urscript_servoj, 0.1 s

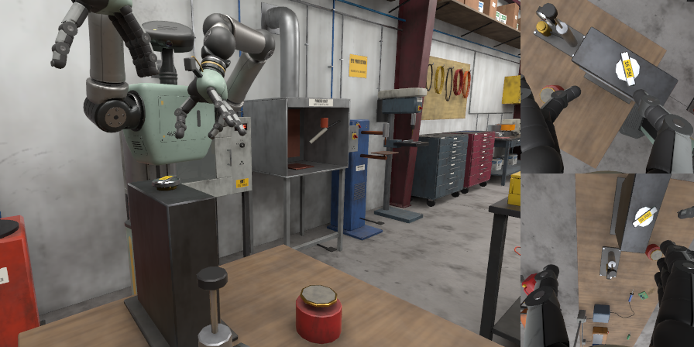R joints 159 3 140 76 68 78 118, 510 -417 568, 0 0 -100, 0 100 0, 126, tips 0 -75 145, 23 74 147, 0 74 147, -23 74 147. L joints 130 -5 -104 80 -47 32 -151, 510 -235 442, 14 -46 -88, -96 -27 -1, 69, tips 0 44 145, 23 -101 131, 0 -43 146, -23 -103 129. Torso joints 862. Camera 1084 -673 474, -65 74 -18, 75 66 -2
servoj([2.7664, 0.0604, 2.4377, 1.3234, 1.1817, 1.3575, 2.0621]) # right
rq_move(0) # right
set_thumb([0.000, -0.075, 0.145]) # right
set_index([0.023, 0.074, 0.147]) # right
set_middle([0.000, 0.074, 0.147]) # right
set_ring([-0.023, 0.074, 0.147]) # right
servoj([2.2617, -0.0823, -1.8167, 1.3939, -0.8206, 0.5536, -2.6315]) # left
rq_move(115) # left
set_thumb([0.000, 0.044, 0.145]) # left
set_index([0.023, -0.101, 0.131]) # left
set_middle([0.000, -0.043, 0.146]) # left
set_ring([-0.023, -0.103, 0.129]) # left
set_torso([0.862])

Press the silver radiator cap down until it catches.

servoj([2.7629, 0.0644, 2.4360, 1.3201, 1.1812, 1.3571, 2.0597]) # right
servoj([2.2719, -0.0718, -1.8140, 1.4009, -0.8266, 0.5662, -2.6342]) # left
set_index([0.023, -0.103, 0.129]) # left
set_ring([-0.023, -0.102, 0.129]) # left
